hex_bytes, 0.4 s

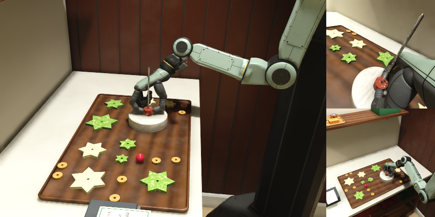R -32 580 1042, 2 96 -29, -100 0 -8, 15, tips 22 32 128, 23 79 130, 8 53 81, -13 50 72. Base. Camera 624, 2 47 88, 100 -4 0

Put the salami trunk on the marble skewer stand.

83A7F973B800800800D848017DC8077FE82F80B800800800800800800800800800
